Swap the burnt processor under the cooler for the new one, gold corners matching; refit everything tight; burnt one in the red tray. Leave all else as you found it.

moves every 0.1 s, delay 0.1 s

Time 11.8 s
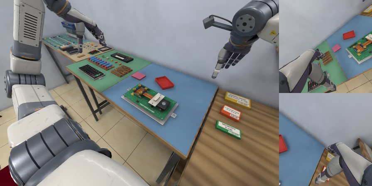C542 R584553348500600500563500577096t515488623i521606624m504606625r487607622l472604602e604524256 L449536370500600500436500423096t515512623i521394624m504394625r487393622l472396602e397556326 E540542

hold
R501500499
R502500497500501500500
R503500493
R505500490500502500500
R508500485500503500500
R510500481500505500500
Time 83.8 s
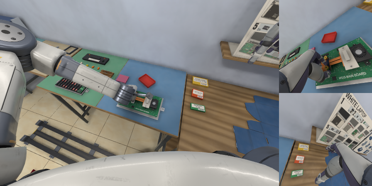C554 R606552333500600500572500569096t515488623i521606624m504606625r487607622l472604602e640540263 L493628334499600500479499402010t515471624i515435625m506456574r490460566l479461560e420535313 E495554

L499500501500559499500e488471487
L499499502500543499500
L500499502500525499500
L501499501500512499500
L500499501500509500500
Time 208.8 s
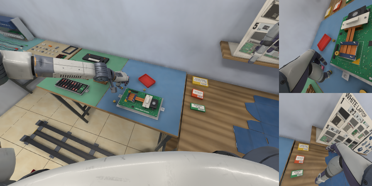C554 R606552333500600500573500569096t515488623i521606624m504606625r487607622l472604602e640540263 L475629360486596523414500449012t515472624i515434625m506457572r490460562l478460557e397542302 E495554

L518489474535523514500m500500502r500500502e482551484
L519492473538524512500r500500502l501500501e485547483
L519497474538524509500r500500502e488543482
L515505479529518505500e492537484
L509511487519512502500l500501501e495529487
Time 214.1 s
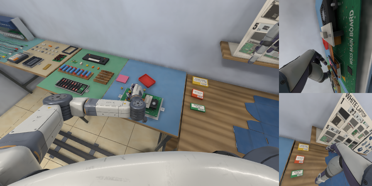C554 R606552333500600500572500569096t515488623i521606624m504606625r487607622l472604602e640540263 L487627347437552557433500426013t515473624i515434625m507455571r490459563l478461557e419594301 E495554

L494487502475525481500t501489498i501510498m500501500r500500501l500499500
L493490502470528479500t500495499i500504499m500501501r500500502l500500501
L494492502471526482500t501489497i502510497m500500498r500500499l500500499e452461487
L496494503473523486500t499506501i499494501m500500501r500500502l500500501e468464493
L497495505473522488500i499493502e483478496
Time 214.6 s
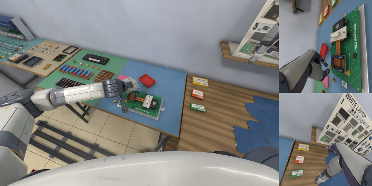C554 R606551333500600500572500569096t515488623i521606624m504606625r487607622l472604602e640540263 L486623348477587545409498458000t516462622i517443623m506456572r490460564l479461558e397581296 E495554

L497496506473523491500m500500502e497497499
L498497505475524494500e512513504
L499498504477528496500e523516511
L500499502481538499500
L501499501487548501500
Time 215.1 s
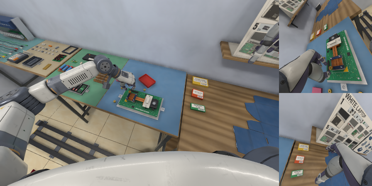C554 R606551333500600500572500569096t515488623i521606624m504606625r487607622l472604602e640540263 L486622349499600509400499501010t514471624i515435625m506456574r490459566l478461559e397579297 E495554

L502499500493555502500
L501500500497558501500e549485529
L500500500499559501500
L500500500500558501500e551479523
L501501499500559501500e550472520
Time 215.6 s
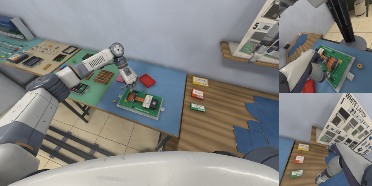C554 R606552333500600500573500569096t515488623i521606624m504606625r487607622l472604602e640540263 L486621348500600500442500581010t514471624i515435625m506456574r490459566l478461559e419575310 E495554

L500501500501559501500e545464517
L500500500501559501500e541463513
L499500500500558501500e535470508
L499500500500556501500e527478505
L500500501500552500500e517480502
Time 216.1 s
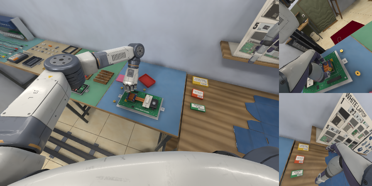C554 R606551333500600500573500569096t515488623i521606624m504606625r487607622l472604602e640540263 L486622348500600500536500593010t514471624i515435625m506456574r490459566l478461559e439560317 E495554

L500500500500539500500
L500500500500526500500e505489501
L500501500500513500500
hold
L500501500
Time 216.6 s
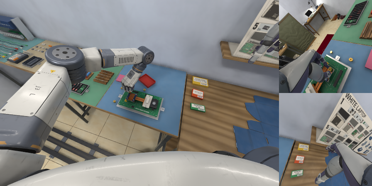C554 R606552333500600500572500569096t515488623i521606624m504606625r487607622l472604602e640540263 L486622348500600500577500564010t514471624i515435625m506456574r490459566l478461559e444553318 E495554

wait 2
L500502500
L500504500
L500509500
L500513500
L500514500e501513499
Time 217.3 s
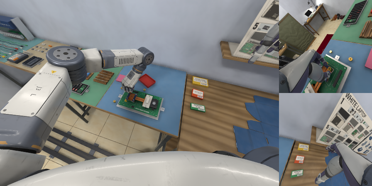C554 R606552333500600500573500569096t515488623i521606624m504606625r487607622l472604602e640540263 L486623348500600500577500564010t514471624i515435625m506456574r490459566l478461559e444554318 E495554

L500511500500499501500t501499500i500501500e502514499
L499507500t500495500i500504500e500511499
L500503500500500500500t500495500
Lt500496500i500504500
Lt500501500i500505500
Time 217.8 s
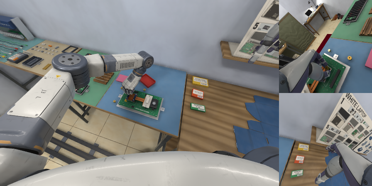C554 R606551333500600500573500569096t515488623i521606624m504606625r487607622l472604602e640540263 L486628348499600500576500564006t515468624i515438625m506456574r490459566l478461559e445559318 E495554

hold
Lt500497499i500502499
Lt501492498i501506497m500500498r500500498l501500499
Lt501488497i502510496m500500497r500500497l501500497
L500500500500484500500m500500497r500500497
L500500500500460500500m500500497r500500497l501500497
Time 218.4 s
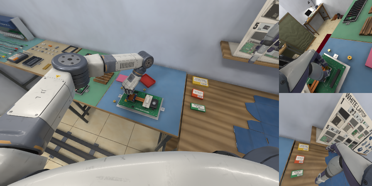C554 R606551333500600500573500569096t515488623i521606624m504606625r487607622l472604602e640540263 L486628348500600500577500564003t515467624i516441625m506456573r490459565l479461558e445559318 E495554

L499500500500442500500m500500497r500500497e487514498
L499500500500436500500m500500497r500500497l500500498
L499500500501435500500t503490497m500500497r500500497l500500498e462510495
L499500500501435500500
L500500500501434499500m500500497r500499497l500499498e441507487
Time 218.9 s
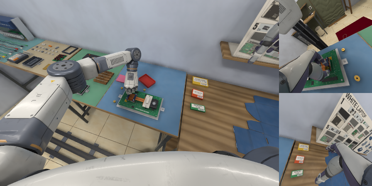C554 R606552333500600500572500569096t515488623i521606624m504606625r487607622l472604602e640540263 L486628348499600500499500600002t513466624i516442625m506456568r490460560l479461554e436565316 E495554

L499500501500433499500
L499500501500434499500t504490497m500500497e437503477
L499500501501434499500i501509497r499499499l500499499
L499500500501440499500e449492476
L499499500501447499500m500499499r500499499l500499499e461484481
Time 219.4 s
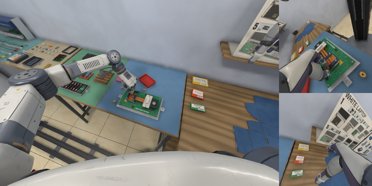C554 R606552333500600500572500569096t515488623i521606624m504606625r487607622l472604602e640540263 L486628349499600500410499543002t515465624i516440625m507456564r490459557l479459552e408568307 E495554

L499499500501454499500
L499500500501458500500e482475492
L499500500501463500500
L499500499501466500500e495476499
L500500499501467500500
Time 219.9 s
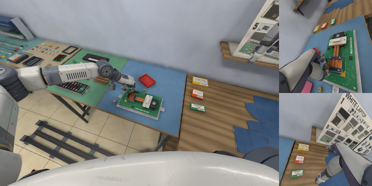C554 R606552333500600500572500569096t515488623i521606624m504606625r487607622l472604602e640540263 L486628349499600499406499466003t515465624i516440625m507455563r490458556l478458551e395558301 E495554

L500500499500465500500
L500500499500462500500
L500499500501459500500
L500500500501454500500e515519508
L500500500500444500500
